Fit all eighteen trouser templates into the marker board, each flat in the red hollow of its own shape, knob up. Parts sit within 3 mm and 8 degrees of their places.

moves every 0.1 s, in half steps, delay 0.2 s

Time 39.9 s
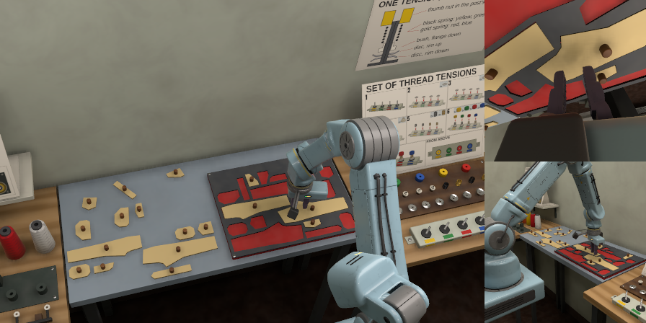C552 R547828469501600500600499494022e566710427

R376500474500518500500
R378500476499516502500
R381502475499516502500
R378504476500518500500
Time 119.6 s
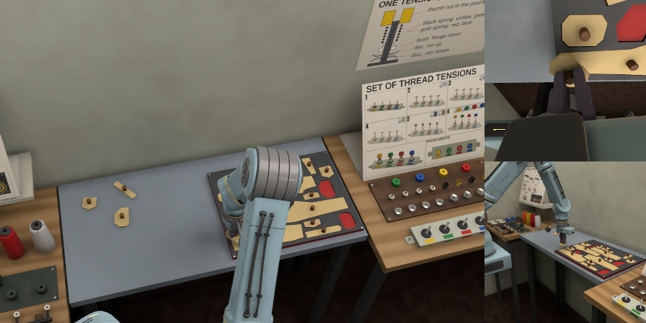C552 R517826446500600499591500541010e530707403

R631500532500532500500e568524496
R633500533501532498500
R630500533501532498500
R631500532500532500500
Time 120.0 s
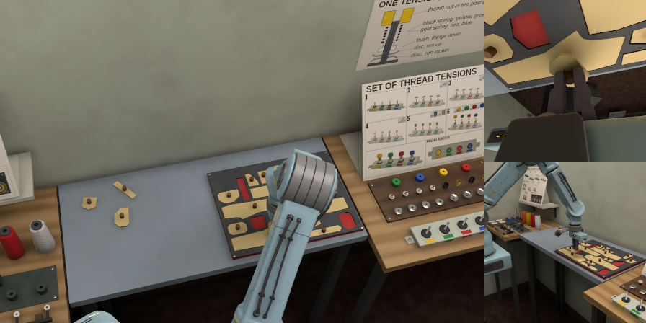C552 R545826453500600499599500517010e545712402

R631504532500532500500
R624506531501530498500
R605510526501526498500
R585514520500522500500
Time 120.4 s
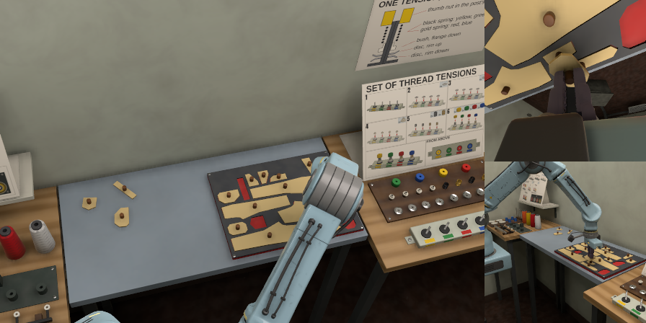C552 R574827460500600499600500493010e557721403

R554514513500514500500
R528508507501506498500
R510502503501502498500
hold
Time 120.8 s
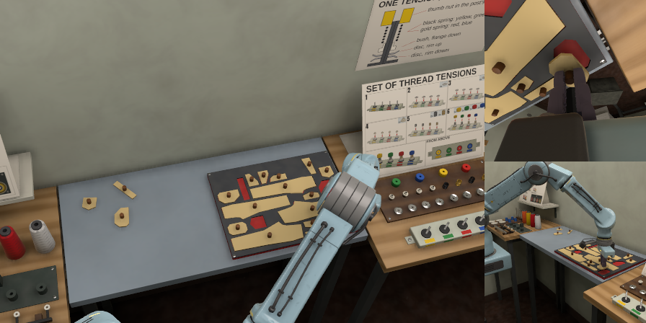C552 R589829464500600499598500479010e563729405

hold
hold
hold
R497512500
R494522501500502500500
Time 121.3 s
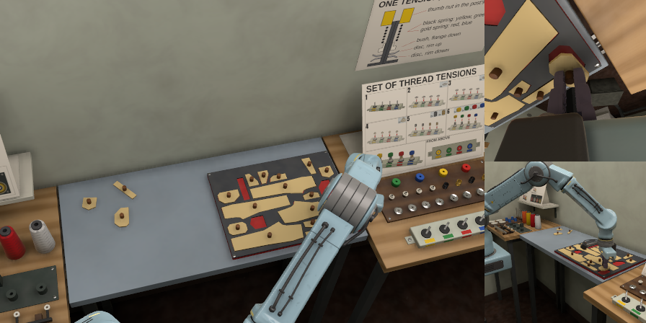C552 R590829464501600499598499479010e563729405

R496522502
R500514500
R500512500
R500510500
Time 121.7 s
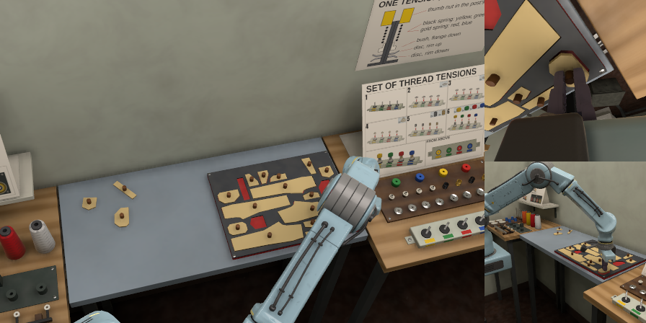C552 R589834465501600499598499478010e563731407

R500506500
hold
R500502500
hold
R500502500500500500510
R500502500500500500506
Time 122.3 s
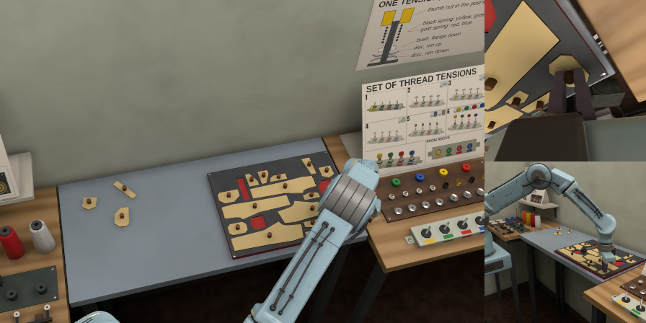C552 R589835465501600500598499478010e563732407

hold
hold
R500496500
R499482502
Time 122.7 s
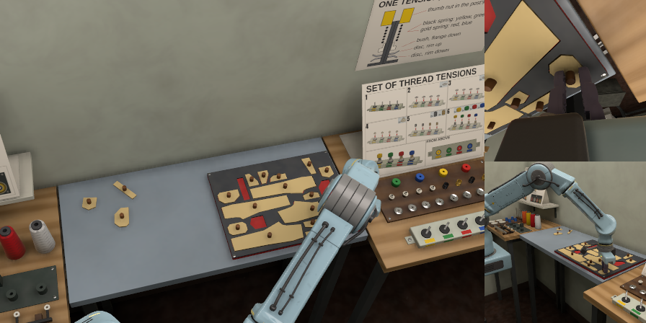C552 R589835465501600500598499478017e563732407

R494470501
R484472500
R470482502500498500505
R445490501500496500500
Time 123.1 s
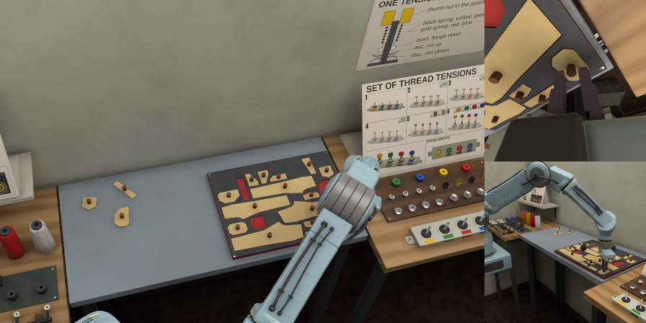C552 R588830465501600500598499478017e562729406

R418492500500496500500
R393496498500496500500e452468505
R381498501500494500500
R376500500499494502500
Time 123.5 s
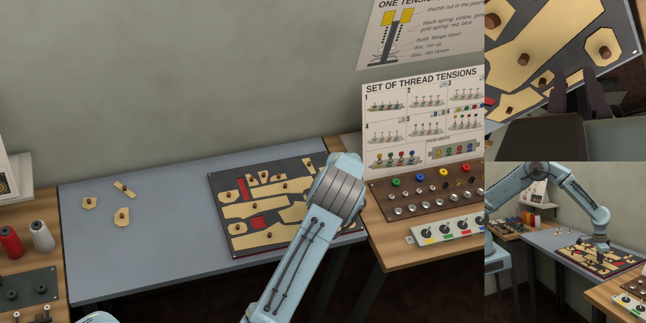C552 R571829464501600500598499481022e553722407

R372500499499494502500
R373500500500494500500
R376500500500494500500
R372500499500494500500
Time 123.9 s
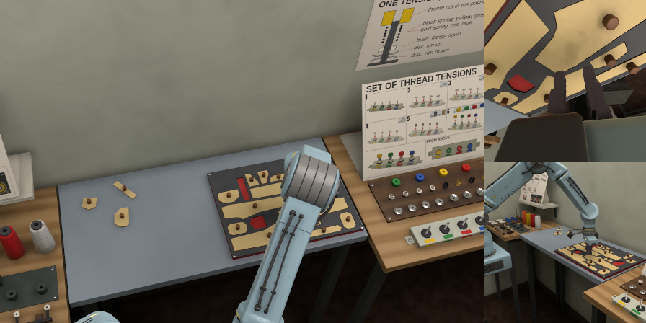C552 R544829464501600500599499485022e539717409

R375500499499494502500
R376500500499494502500
R373500500500494500500
R373500500500494500500
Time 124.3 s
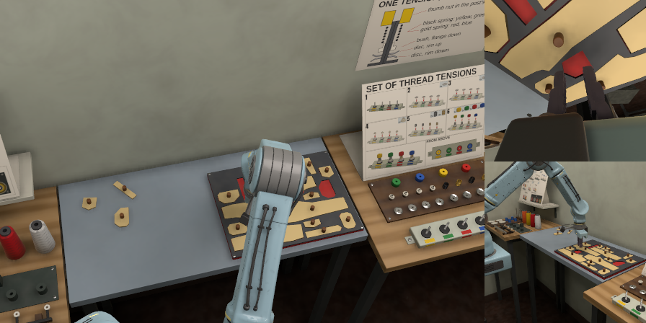C552 R517829464500600499599500490022e522715412

R375500499500494500500
R376500500500494500500e432506507
R375500499500494500500
R373500500499494502500
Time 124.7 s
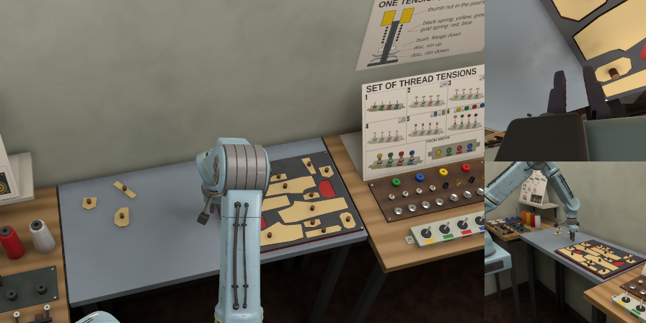C552 R489829463501600499600499494022e506715413

R375500499499494502500
R375500499500494500500
R372500499500494500500
R376504500500494500500
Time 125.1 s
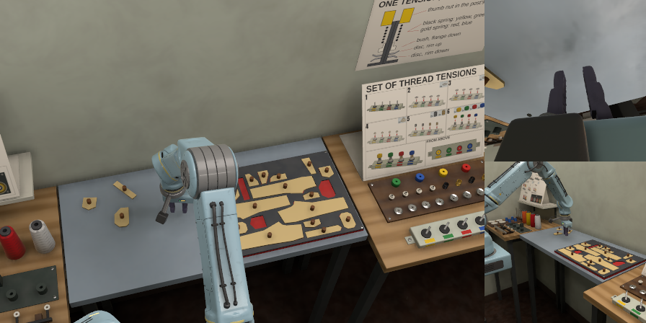C552 R462828463501600499600499498022e489719414

R383508501502494501500
R399512498502494501500
R422514498500496500500
R450512501
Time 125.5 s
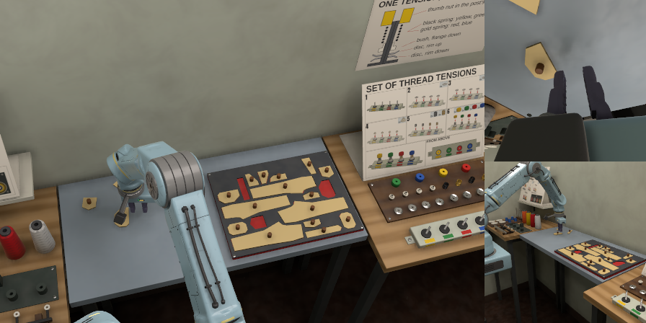C552 R437830463501600500600499503022e474726413

R474510500
R492504501
hold
R500500500
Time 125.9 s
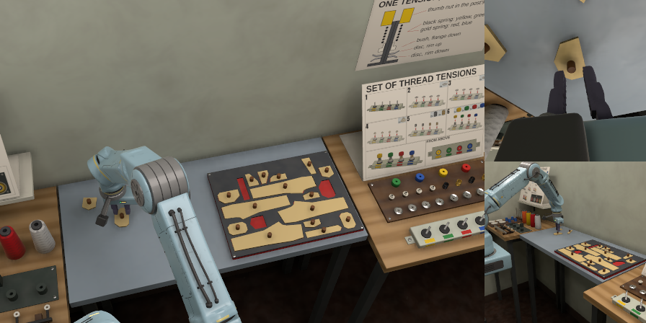C552 R429832463501600499600499504022e469730413

hold
R500500500
R500508500500498500500
R501516498
R503520500
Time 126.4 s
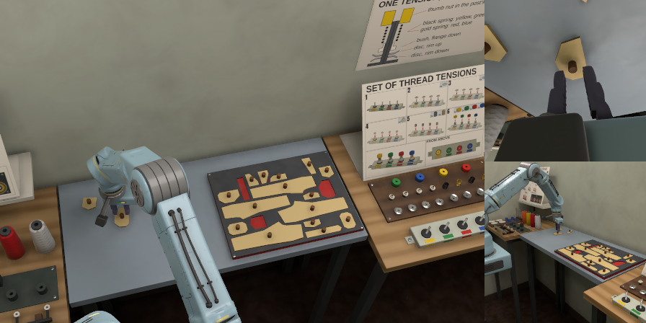C552 R429833463501600499600499504022e469730414

R503520500500500500494
R503514500
R503508500
hold
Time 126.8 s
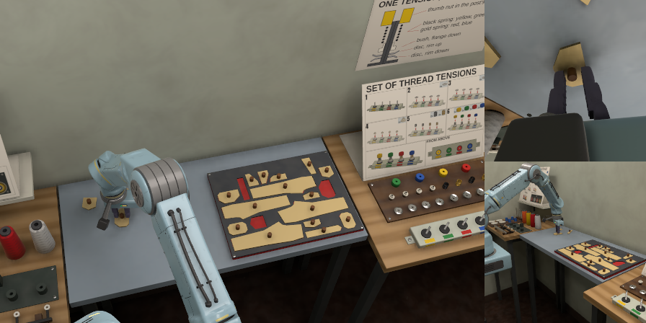C552 R430837463501600499600499504016e469732415

hold
R500500500500500500485
hold
hold
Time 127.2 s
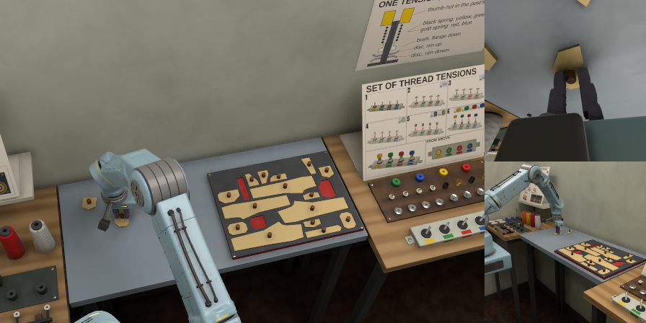C552 R430837463501600499600499504012e469732415

hold
hold
hold
R500480500
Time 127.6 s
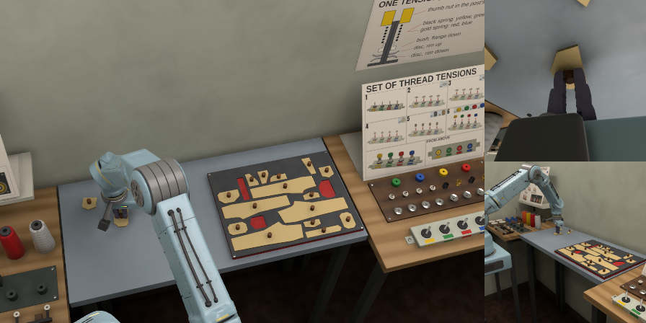C552 R430837463501600499600499504010e469732415

R503462500
R514456501
R529462506
R555474511
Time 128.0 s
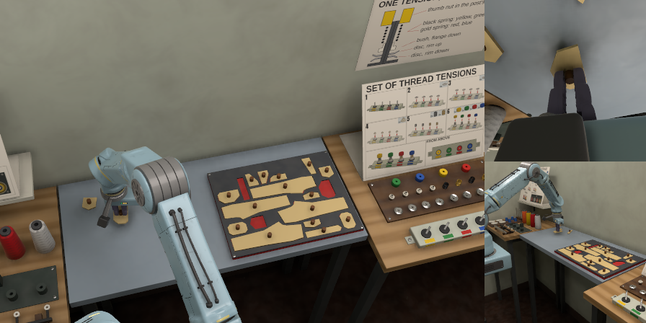C552 R431831463501600500600499504010e471728413

R581484517500498500500e561476508
R604492520500496500500
R622498522
R628500524500496500500
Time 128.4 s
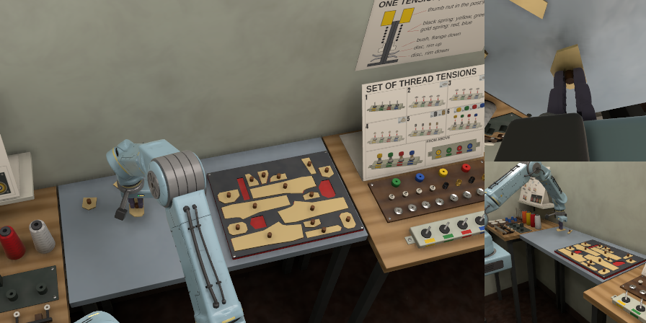C552 R448826466501600500600499506010e482723414

R628500524
R626500522500498500500
R628500524500496500500
R626500525
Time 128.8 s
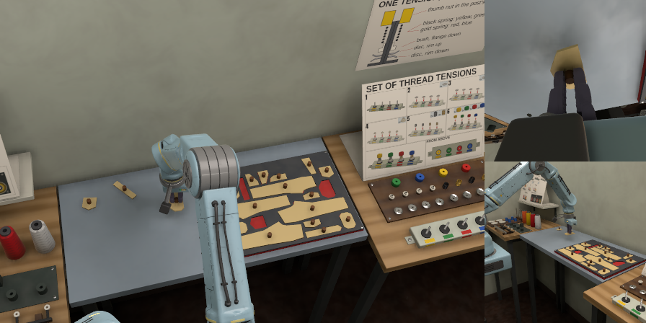C552 R475826471500600499600500508010e499720416

R626500522500498500500
R626500522500496500500
R626500522
R625500524501498498500
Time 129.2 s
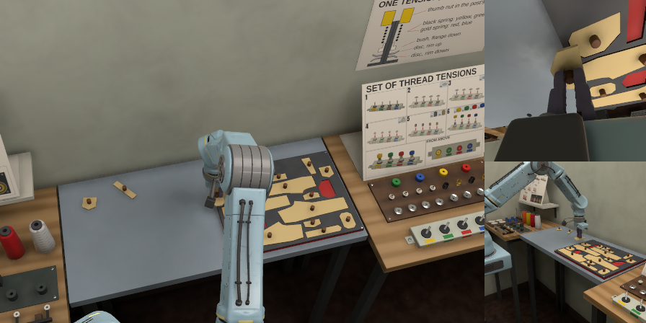C552 R503826477500600499599500511010e516721417

R626500522501496498500e577522501
R626500522
R628500524500498500500
R625500524500496500500
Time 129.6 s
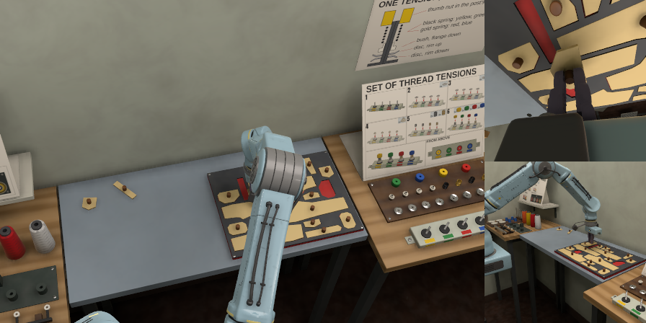C552 R531826482500600500599500514010e532725417

R624502521
R626504522500496500500
R620506523
R603512519501498498500
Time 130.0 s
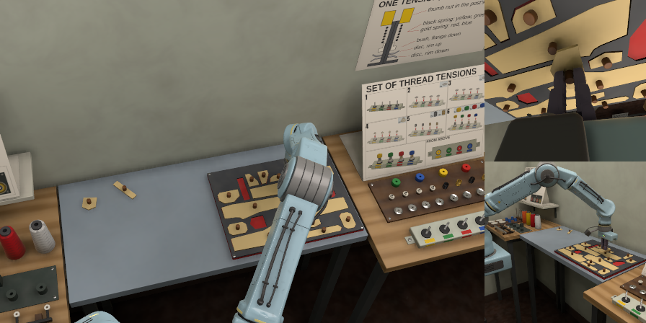C552 R558827487500600499599500516010e546734418

R581514514501498498500
R552512509
R529510506
hold
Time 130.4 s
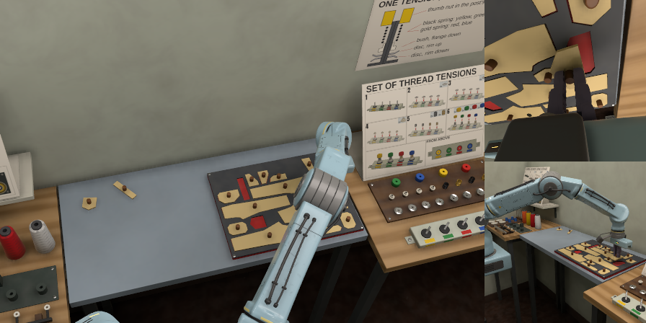C552 R576829491500600499598500518010e554745419

hold
R500500500
hold
R500502500
R500510500
R502518501
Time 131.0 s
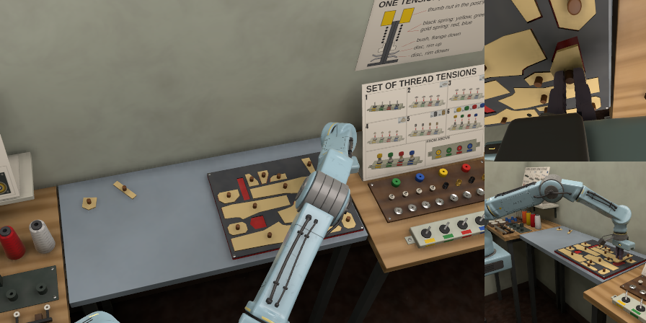C552 R577830491500600500598500518010e555746420

R502520501
R500514500
R500510500
R500510500
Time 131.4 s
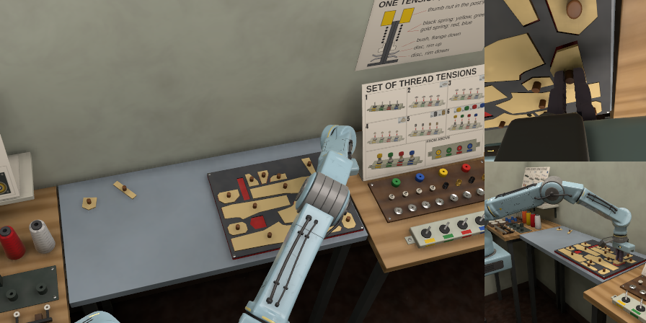C552 R577834491500600500598500518010e555748420

hold
R500502500
hold
hold
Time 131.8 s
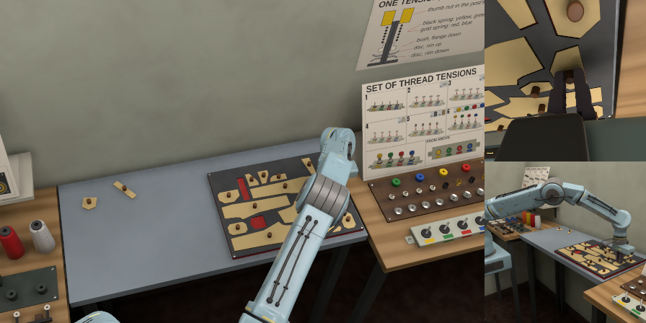C552 R577835491500600500598500518010e555749421

R500502500500500500510
R500502500500500500506
hold
hold
R497490500
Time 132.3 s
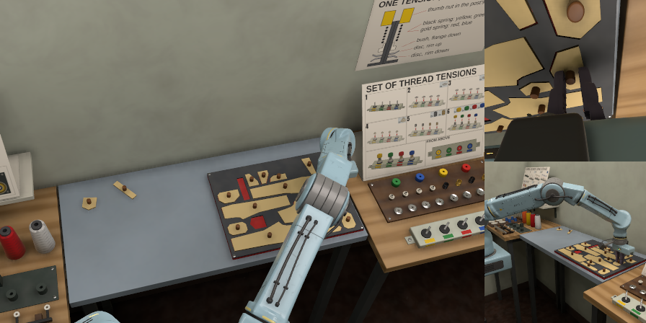C552 R577835491500600500598500518017e555749421

R496474499
R490468500
R480476499
R457488499500500500505
R430490500
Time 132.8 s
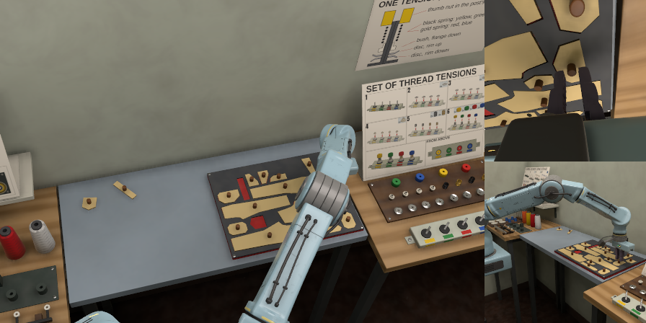C552 R576830491500600500598500518017e553745420

R403494499502500501500e466460498
R383496498504500501500
R376498497
R370500498502500501500
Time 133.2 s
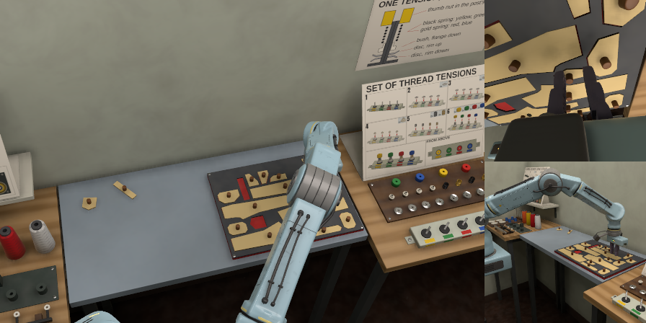C552 R559829491500600501598500517022e546736420

R373502498502500501500
R372500496503500500500
R372500496503500500500
R373498498503500503500
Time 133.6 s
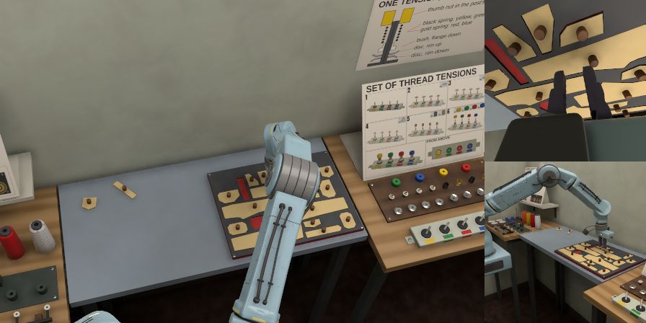C552 R531829490500600503598500517022e530730421

R373500498503500503500
R370500498
R370500498503500500500
R373500498504500501500
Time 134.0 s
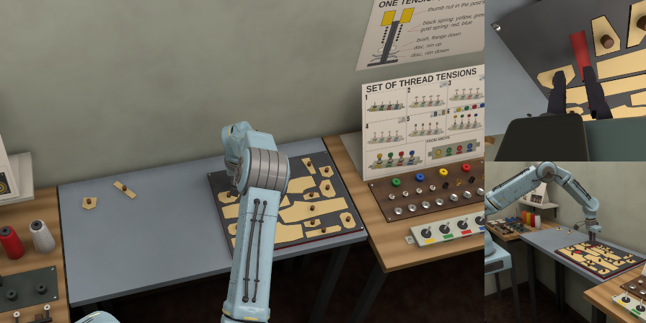C552 R503829489499600505598500517022e514728422

R372500496
R373500498502500501500e428514500
R373500498503500500500e428518500
R372500496504500501500
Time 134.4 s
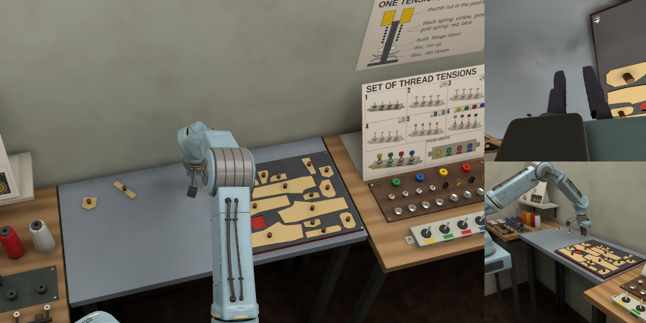C552 R475829488499600507599500517022e497730422

R370500495
R372506496502500501500
R386510498503500500500
R407512497
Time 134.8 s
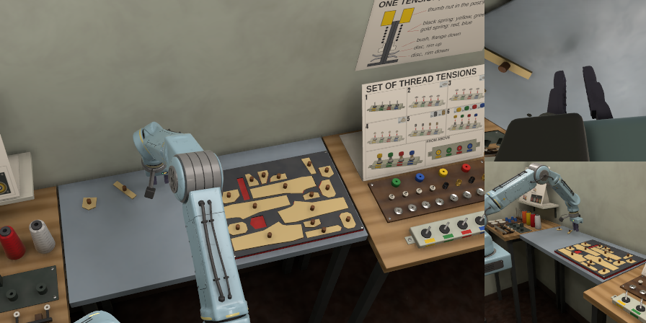C552 R447829487499600509599500517022e480736422

R436510500502500501500
R463510501
R484508500502500501500
hold
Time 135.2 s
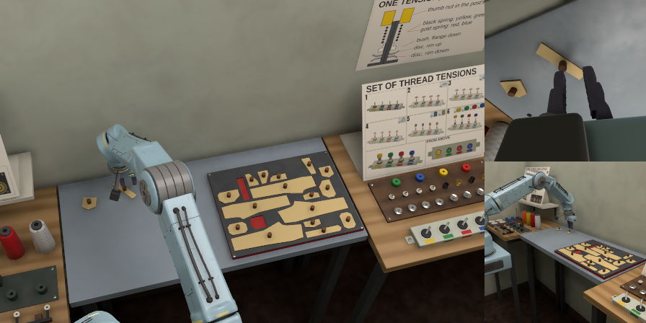C552 R429831486499599511599499517022e470743421

hold
R500500500
hold
R500504500
R500512500
